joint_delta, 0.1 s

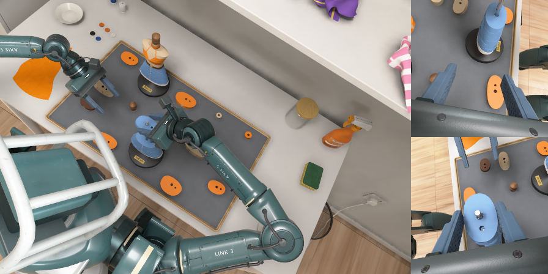R joints 125 47 -107 124 -47 43 -25, 349 -17 264, 1 71 -70, 100 -2 -1, 47. L joints 115 70 -112 123 -49 54 -52, 368 148 184, 0 -71 -71, -100 0 0, 65. Torso joints 326. Base. Camera 60 -212 1074, 40 4 -92, 51 -84 18

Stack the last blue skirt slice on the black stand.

R476501477517464467501496 B500500500
